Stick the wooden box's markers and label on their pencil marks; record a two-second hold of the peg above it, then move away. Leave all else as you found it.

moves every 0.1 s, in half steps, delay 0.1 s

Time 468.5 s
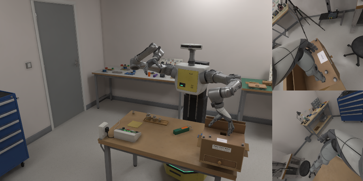C519 R540594644521546414403523488104t509490633i525612635m507613635r489613631e503602748 L635668531473596507411472537104t509510633i525387635m506387635r488388632e684610603

L497488510497502501500t501494501i500506501m500503500r500503500
L492468527495506502500t501491501i500508500m500507500r500507500
L485452549489508503500t502489501i500510500m500510500r500509500
L477444567485510506500t502490500i500509499m500510500r500510500
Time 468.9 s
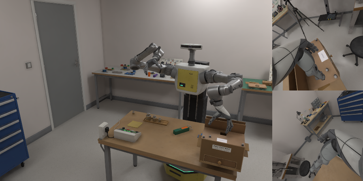C519 R540594643521546414403523488104t509490633i525612635m507613635r489613631e503602748 L633664535472596505413473541092t510502634i525396636m506392635r488393631e687608604

L472446580484514507500t502490500i500510500m500510500r500510500
L467450585487514507500t502490500i500510500m500510500r500511500
L465456588487512507500t501495500i500505500m500511500r500505500
L464462590487514507500t501496500i500504500m500505500r500505500
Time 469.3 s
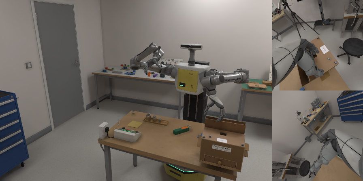C519 R540594644521546414403523488104t509490633i525612635m507613635r489613631e503602748 L627653551468595496418475552066t512490634i525409636m506406635r489406631e698601607

L466466591485514506500t500501500i500501500m501500500r500504500
L465470593485514506500t500493500i500505500m500501500
L463478596487514507500t500499500i500501500m500502500
L463488596487512507500t500494500i500503500m500503500e489482503
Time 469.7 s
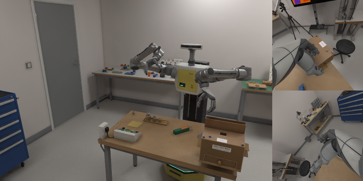C519 R540594644522546414403523488104t509490633i525612635m507613635r489613631e503602748 L619647570463592488425478563058t513486634i525413635m507409635r489410631e703596609

L465498593487512507500t500502500i500498500m500501500e484488500
L469508581488512505500
L474514568491510504500
L481516551494508503500
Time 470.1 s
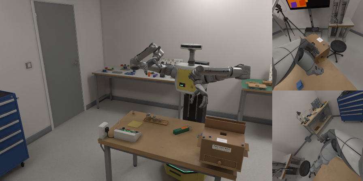C519 R540594644521546414403523488104t509490633i525612635m507613635r489613631e503602748 L612647588457589482432482571059t513486634i525412635m507411635r489410631e701594609

L488516534496506503500
hold
L499500506
L501498503500500500500
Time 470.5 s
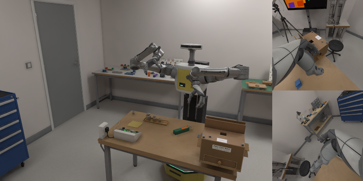C519 R540594644521546414403523488104t509490633i525612635m507613635r489613631e503602748 L609650594455587481435483574059t512487634i525411635m507411635r489410631e698595608

hold
B497500500
B488501500
B473501501
B459501501
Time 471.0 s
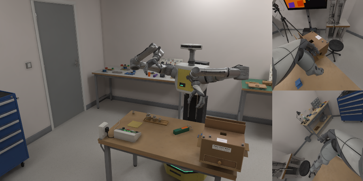C519 R540595644522546414403523488104t509490633i525612635m507613635r489613631e505602750 L610651595456588481435483574059t512487634i525411635m507411635r489410631e700595610

B450501501
B446502501
B448502501
B455501500
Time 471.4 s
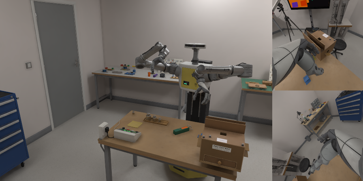C519 R557593661522545414403523488104t509490633i525612635m507613635r489613631e519602765 L626649612455587480434483574059t512487634i525411635m507411635r489410631e715595625

B467501500
B481501501
hold
hold
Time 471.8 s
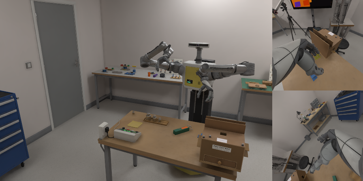C519 R566593672522546414403523488104t509490633i525612635m507613635r489613631e529602775 L636649622455587480434483574059t512487634i525411635m507411635r489410631e724595636

hold
hold
hold
hold
